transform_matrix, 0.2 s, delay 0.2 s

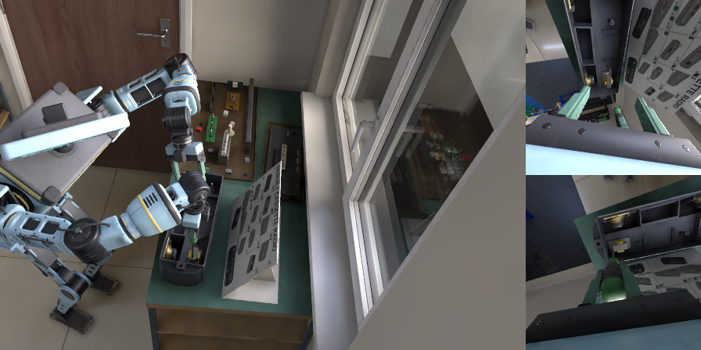R 592 -27 264, 0 0 -100, -28 96 0, 29. L 499 135 289, 37 -30 -88, 93 11 36, 80. Base. Camera 943 -758 1461, -15 65 -75, 92 36 13
right matrix: -0.961 -0.278 0.002 0.592 -0.278 0.961 0.000 -0.027 -0.002 0.000 -1.000 0.264; gripper: 0.029
left matrix: 0.012 0.928 0.372 0.499 0.947 0.108 -0.301 0.135 -0.320 0.356 -0.878 0.289; gripper: 0.080
base: 0.000 0.000 0.000

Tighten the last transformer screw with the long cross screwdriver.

right matrix: -0.916 -0.402 0.002 0.593 -0.402 0.916 0.001 -0.031 -0.002 0.000 -1.000 0.263; gripper: 0.000
left matrix: 0.012 0.928 0.372 0.499 0.948 0.108 -0.301 0.135 -0.319 0.356 -0.878 0.289
